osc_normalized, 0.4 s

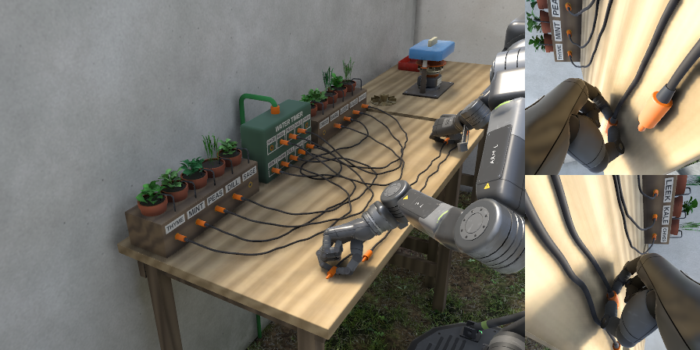R 305 -409 802, 3 -67 -74, 100 4 1, 2, tips 18 35 106, 19 59 108, 7 44 63, -10 41 57, -22 41 51. L 302 422 801, 1 67 -74, -100 1 0, 3, tips 18 -34 106, 18 -59 108, 7 -45 63, -10 -41 57, -22 -41 51. Base. Camera -141 1270 1524, 53 -73 -44, -83 -56 -6

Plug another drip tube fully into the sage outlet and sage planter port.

[0.028, 0.007, 0.171, -0.006, 0.008, 0.028, 1.00, 0.000, -0.006, 0.004, 0.000, 0.000, 0.000, 0.000, 0.006, -0.005, -0.003, 0.007, -0.005, -0.002, 0.006, 0.001, 0.028, -0.007, 0.166, -0.002, -0.003, -0.027, 1.00, -0.005, 0.016, 0.009, -0.005, -0.018, 0.008, 0.000, 0.000, 0.000, 0.003, -0.009, -0.007, -0.003, -0.008, -0.003, 0.000, 0.000, 0.000]
